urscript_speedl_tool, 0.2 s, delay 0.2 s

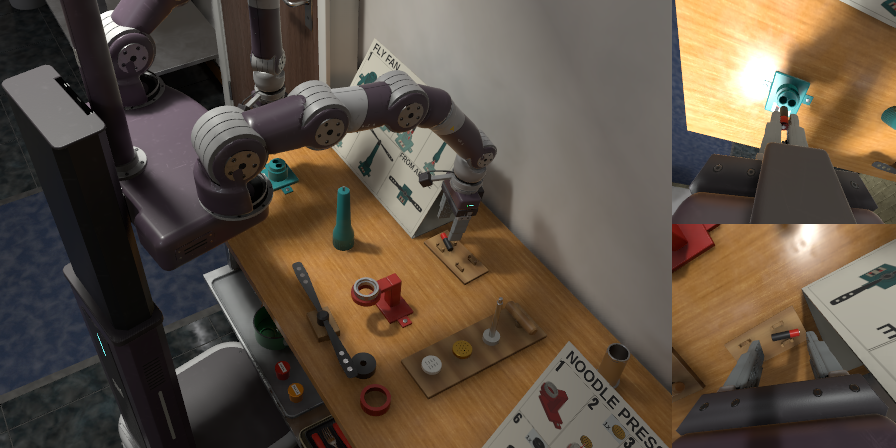R 255 1244 1185, -14 99 -1, -24 -3 97, 61. L -153 1191 1425, -1 100 -1, 62 0 -79, 12. Base. Camera 2121, 0 72 69, 100 0 0

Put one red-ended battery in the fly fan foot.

speedl(in_tool([-0.001, -0.003, 0.022, 0.00, 0.00, 0.00]), a=5) # right
rq_move(91) # right
speedl(in_tool([-0.001, -0.004, 0.003, 0.00, 0.00, 0.00]), a=5) # left
rq_move(255) # left
set_base([0.000, 0.000, 0.00])
